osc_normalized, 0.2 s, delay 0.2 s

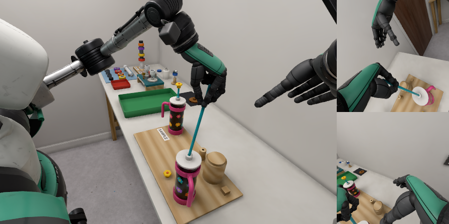R 541 -218 431, 1 58 -82, 100 -2 0, 96, tips 15 -12 123, 21 106 124, 4 106 125, -13 107 122, -28 104 102. L 470 -90 380, 3 4 -100, -77 64 0, 0, tips 14 -40 124, 23 -48 125, 6 -57 126, -10 -41 61, -22 -40 55. Camera 156 -356 593, 52 67 -53, 81 -59 4

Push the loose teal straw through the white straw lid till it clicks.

[0.000, 0.000, 0.000, 0.000, 0.000, 0.000, -1.00, 0.000, 0.000, 0.000, 0.000, 0.000, 0.000, 0.000, 0.000, 0.000, 0.000, 0.000, 0.000, 0.000, 0.000, 0.000, -0.070, 0.017, -0.145, 0.000, 0.000, 0.000, 1.00, 0.000, 0.000, 0.000, 0.000, 0.000, 0.000, 0.000, 0.000, 0.000, 0.000, 0.000, 0.000, 0.000, 0.000, 0.000]
